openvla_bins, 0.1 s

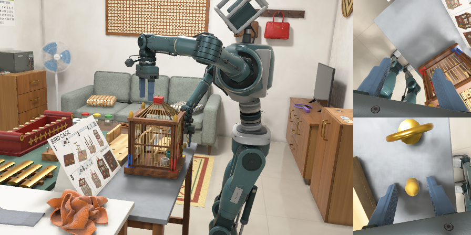R 50 161 2143, -5 97 24, 98 9 -16, 44. L -119 -84 1389, -5 97 24, -50 -23 84, 64. Base. Camera 689, 5 -97 -24

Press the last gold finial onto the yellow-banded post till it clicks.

128 128 128 129 128 128 102 128 128 128 128 128 128 148 128 128 128
